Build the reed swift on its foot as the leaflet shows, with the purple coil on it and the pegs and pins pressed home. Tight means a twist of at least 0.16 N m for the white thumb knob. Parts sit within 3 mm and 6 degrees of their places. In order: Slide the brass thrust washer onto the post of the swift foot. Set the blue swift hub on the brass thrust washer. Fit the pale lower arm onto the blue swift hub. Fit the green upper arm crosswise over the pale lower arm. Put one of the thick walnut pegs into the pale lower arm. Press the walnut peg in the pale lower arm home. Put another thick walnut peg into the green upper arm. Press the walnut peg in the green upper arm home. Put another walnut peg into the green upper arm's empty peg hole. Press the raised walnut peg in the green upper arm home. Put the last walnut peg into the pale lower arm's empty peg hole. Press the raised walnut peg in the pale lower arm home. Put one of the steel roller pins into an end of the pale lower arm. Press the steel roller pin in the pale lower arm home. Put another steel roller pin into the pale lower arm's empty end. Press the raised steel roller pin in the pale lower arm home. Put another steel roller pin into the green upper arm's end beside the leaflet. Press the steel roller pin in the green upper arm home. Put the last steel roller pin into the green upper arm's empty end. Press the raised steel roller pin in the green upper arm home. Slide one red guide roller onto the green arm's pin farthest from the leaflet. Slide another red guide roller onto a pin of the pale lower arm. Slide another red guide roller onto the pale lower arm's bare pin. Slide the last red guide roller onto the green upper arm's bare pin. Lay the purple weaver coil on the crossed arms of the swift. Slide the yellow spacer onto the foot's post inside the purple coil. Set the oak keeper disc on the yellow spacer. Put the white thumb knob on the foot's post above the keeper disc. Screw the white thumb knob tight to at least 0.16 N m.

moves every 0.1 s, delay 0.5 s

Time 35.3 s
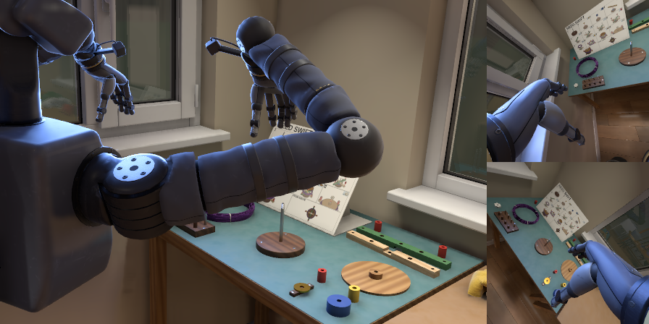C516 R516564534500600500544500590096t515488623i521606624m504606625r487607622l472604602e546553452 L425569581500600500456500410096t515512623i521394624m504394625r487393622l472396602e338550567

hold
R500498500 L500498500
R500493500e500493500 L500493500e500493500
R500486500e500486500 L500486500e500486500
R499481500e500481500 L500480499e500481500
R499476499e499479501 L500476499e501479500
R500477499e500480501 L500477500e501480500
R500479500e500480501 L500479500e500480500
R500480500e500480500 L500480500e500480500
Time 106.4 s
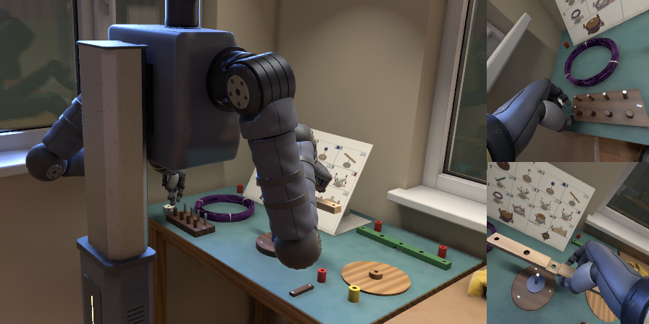C516 R546623593483597520577500564011t515529624i515564625m507545562r490542556l478542551e533616497 L455647640500600500463500407010t515471624i515436626m506456575r490460567l479461560e386597563

hold
hold
hold
R497500500
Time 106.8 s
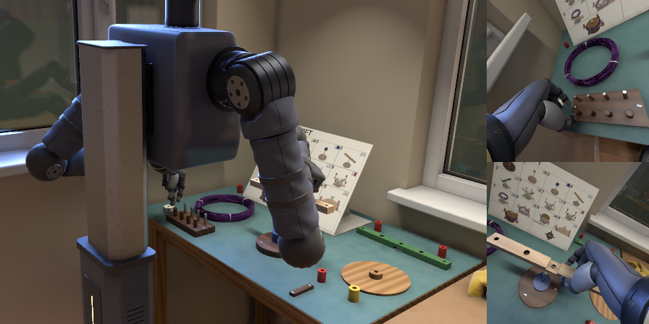C516 R543624594483597520577500564011t515529624i515564625m507545562r490542556l478542551e535615497 L455647640500600500463500407010t515471624i515436626m506456575r490460567l479461560e386597563

R493500500501500501500
R491503500
R491506500500500501500
R494507500
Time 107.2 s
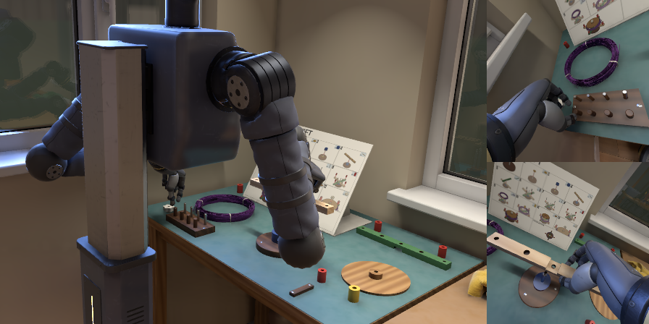C516 R543624594483597520577501564011t515529624i515564625m507545562r490542556l478542551e535615497 L455647640500600500463500407010t515471624i515436626m506456575r490460567l479461560e386597563

R498507501
R500506501
R500505500
R500505499
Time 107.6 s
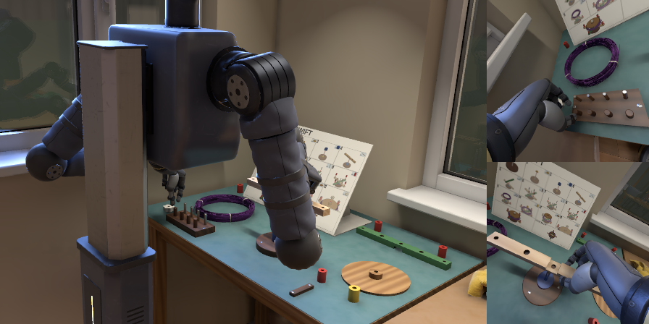C516 R540625594482596520577501564011t515529624i515564625m507545562r490542556l478542551e534616496 L455647640500600500463500407010t515471624i515436626m506456575r490460567l479461560e386597563

R501505500
R501506500
R500507500
R500506500
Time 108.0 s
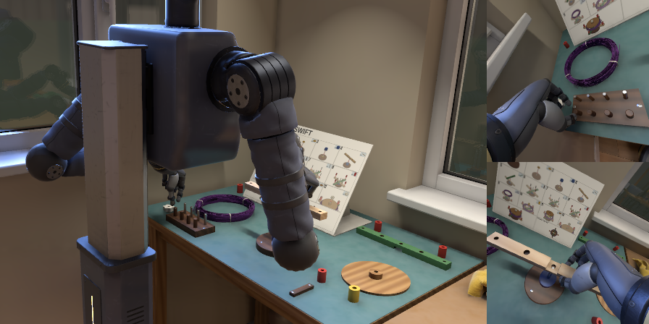C516 R539628594481596520577501564011t515529624i515564625m507545562r490542556l478542551e532616495 L455647640500600500463500407010t515471624i515436626m506456575r490460567l479461560e386597563

R500506500
R500507499
R500509499
R500513500
